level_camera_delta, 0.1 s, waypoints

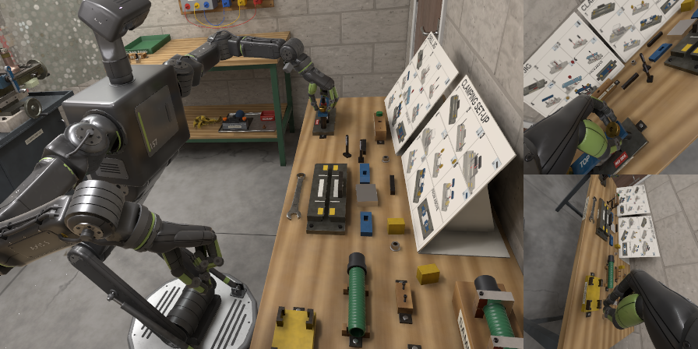R -150 503 464, 27 91 -30, 68 4 73, 0, tips 14 37 123, 19 48 125, 6 44 68, -10 41 60, -22 40 55. L 144 606 1328, -1 100 0, -93 -1 38, 27, tips 16 -26 124, 24 -69 125, 6 -68 125, -9 -41 57, -22 -40 52. Base. Camera 703, -6 54 84, 99 12 0

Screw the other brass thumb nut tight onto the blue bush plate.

R500499500500500500500t501502499i500503500m500500500r500500500l501500501 L500499500500457500499t500499500i500500500m500500500r499499499l501499499 B500500501
